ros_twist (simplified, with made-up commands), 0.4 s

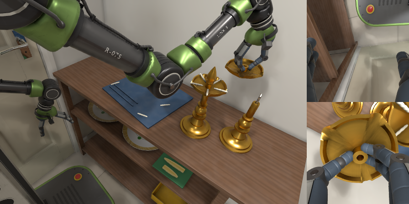R 706 -380 1123, 1 0 -100, -70 71 -1, 13, tips 0 -14 144, 12 13 146, -12 17 147. L 159 205 677, 17 -3 -99, -97 17 -17, 126, tips 0 75 145, 12 -74 147, -12 -74 147. Base. Camera 31 -569 1466, 55 51 -67, 72 -69 7

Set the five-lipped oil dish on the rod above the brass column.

right_twist: {linear: {x: -0.075, y: -0.180, z: -0.010}, angular: {x: -0.01, y: 0.01, z: 0.02}}
right_gripper: {position: 0.000}
right_thumb: {thumb_x: 0.000, thumb_y: 0.000, thumb_z: 0.000}
right_index: {index_x: 0.000, index_y: 0.000, index_z: 0.000}
right_middle: {middle_x: 0.000, middle_y: 0.000, middle_z: 0.000}
left_twist: {linear: {x: 0.000, y: -0.001, z: 0.000}, angular: {x: 0.00, y: 0.00, z: 0.00}}
left_gripper: {position: 0.126}
left_thumb: {thumb_x: 0.000, thumb_y: 0.000, thumb_z: 0.000}
left_index: {index_x: 0.000, index_y: 0.000, index_z: 0.000}
left_middle: {middle_x: 0.000, middle_y: 0.000, middle_z: 0.000}
cmd_vel: {linear: {x: 0.000, y: 0.000}, angular: {z: 0.000}}
